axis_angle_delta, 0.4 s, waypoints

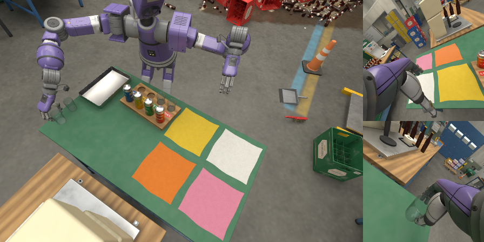R 601 -392 117, 1 0 -100, 95 -32 1, 44, tips 15 14 125, 24 74 126, 6 71 126, -10 42 57. L 358 459 339, 0 0 -100, -100 0 0, 96, tips 15 12 123, 21 -106 124, 4 -106 125, -13 -107 122. Base. Camera 1061 329 1035, -53 -4 -85, -18 98 6

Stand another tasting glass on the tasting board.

right position: -1.8 3.2 7.0; rotation: 0.00 0.00 -1.00 2.5; gripper: 3.0; thumb: 0.1 1.6 -0.2; index: -0.1 -0.9 -0.1; middle: 0.0 -0.8 -0.2; ring: -0.1 0.1 -0.1
left position: 0.0 0.0 0.0
base: 0.0 0.0 0.0
